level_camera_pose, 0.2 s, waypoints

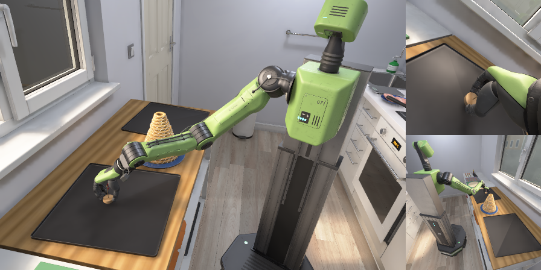R -295 720 765, 0 100 -2, -99 0 15, 31, tips 15 23 124, 21 69 125, 4 69 126, -13 63 122. Base. Camera 758, 4 49 87, 100 -7 0
R426680441500600498401500515031t500500500i500500500m500500500r500500500 B500500500

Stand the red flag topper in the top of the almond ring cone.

R426677441499600499401500515016t500508499i500496499m500496499r500501500
